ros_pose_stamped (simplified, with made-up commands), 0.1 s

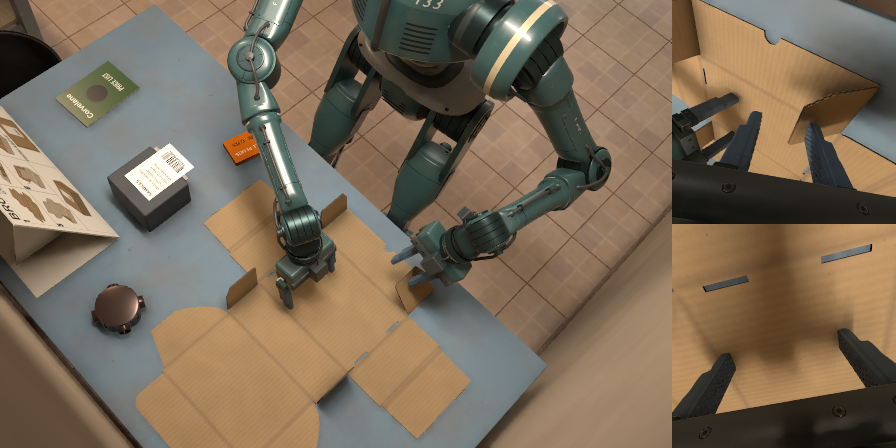R 465 148 16, 1 18 -98, -100 6 0, 104. L 334 278 78, 35 -40 -85, 4 91 -41, 44. Base. Camera 912 447 1359, -39 -23 -89, -66 75 9
right_pose: {position: {x: 0.4652, y: 0.1478, z: 0.0162}, orientation: {x: -0.682, y: 0.725, z: 0.064, w: 0.068}}
right_gripper: {position: 0.1037}
left_pose: {position: {x: 0.3343, y: 0.2777, z: 0.0782}, orientation: {x: -0.016, y: 0.961, z: -0.209, w: 0.180}}
left_gripper: {position: 0.0443}
base: {forward: 0.0000, left: 0.0000, turn_left: 0.000}

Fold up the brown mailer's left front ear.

right_pose: {position: {x: 0.4643, y: 0.1477, z: -0.0007}, orientation: {x: -0.683, y: 0.725, z: 0.066, w: 0.068}}
right_gripper: {position: 0.1040}
left_pose: {position: {x: 0.3356, y: 0.2654, z: 0.0496}, orientation: {x: -0.009, y: 0.968, z: -0.193, w: 0.158}}
left_gripper: {position: 0.0404}
